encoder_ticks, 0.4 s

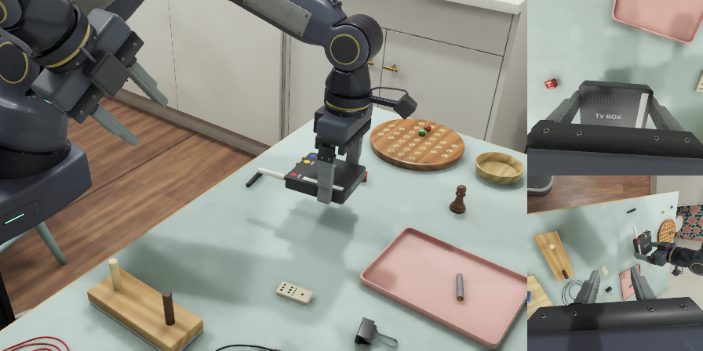R joints -28 40 11 65 3 65 32, 498 140 273, 3 57 -82, -6 82 56, 48. L joints 23 42 -1 60 -14 70 -2, 557 444 70, 3 -8 -100, 30 -95 8, 99. Torso joints 491. Camera 1053 -190 606, -61 57 -55, 69 73 0
1728,2506,2177,2793,2087,2784,2409,48,2305,2525,2039,2735,1888,2848,2023,99,491

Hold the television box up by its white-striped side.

1820,2570,2250,2836,2175,2627,2281,48,2301,2488,2129,2764,1990,2884,1963,90,491
